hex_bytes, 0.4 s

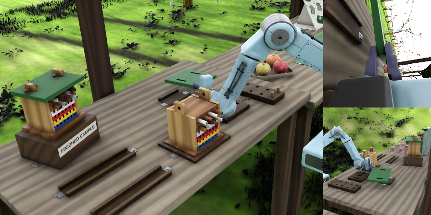R 89 684 1419, -46 5 89, 9 -99 10, 13. Base. Camera 771, -4 47 88, 100 8 0

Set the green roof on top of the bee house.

7109DF4CD7FC7B27DBFFF800800800
